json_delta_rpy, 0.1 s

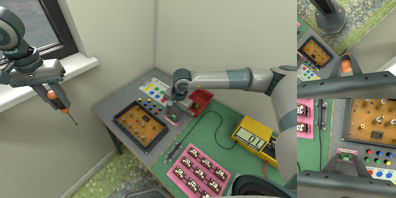R 493 -229 27, 0 0 -100, 82 57 0, 60. L 484 228 258, 0 0 -100, 0 100 0, 29. Base. Head -12 49. Camera 132 -16 629, 64 -14 -75, -21 -98 0

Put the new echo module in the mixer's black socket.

{"right": {"position": {"x": 0.0, "y": 0.1, "z": -0.4}, "rotation": {"roll": 0.2, "pitch": 0.0, "yaw": 0.0}}, "left": {"grip": 0.00}}
